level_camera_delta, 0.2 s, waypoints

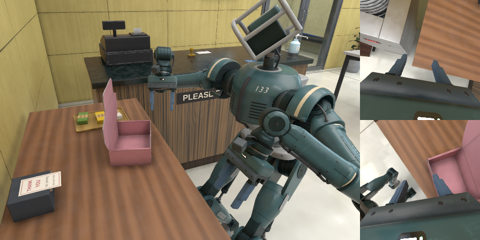R -65 410 890, -1 87 -49, -100 -1 2, 64. L 124 446 467, -46 86 -21, -43 -1 90, 64. Base. Camera 615, 1 46 89, 100 -2 0

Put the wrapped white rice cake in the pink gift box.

R500500500 L500500500 B506466492
